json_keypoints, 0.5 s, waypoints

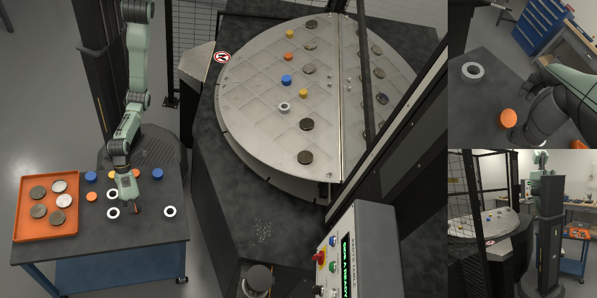R 320 -536 808, 0 1 -100, 63 -77 0, 69, tips 19 12 148, 31 100 150, 8 100 150, -13 49 79. Base. Camera 842 -1142 2292, -15 56 -81, 92 39 9
{"arm": {"points": [320.0, -536.3, 927.8, 292.0, -501.5, 808.0, 348.0, -570.0, 807.6], "thumb": [19.2, 12.1, 148.4], "index": [30.8, 99.6, 150.2], "middle": [8.0, 99.8, 149.8], "ring": [-13.4, 48.6, 79.4]}, "base": [0.0, 0.0, 0.000]}

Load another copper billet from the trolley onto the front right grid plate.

{"arm": {"points": [319.6, -537.1, 903.4, 295.0, -507.2, 783.5, 343.7, -567.0, 783.4], "thumb": [19.2, 18.1, 148.4], "index": [30.9, 94.6, 150.2], "middle": [8.0, 93.8, 149.8], "ring": [-13.4, 48.6, 78.8]}, "base": [0.1, 0.1, 0.000]}
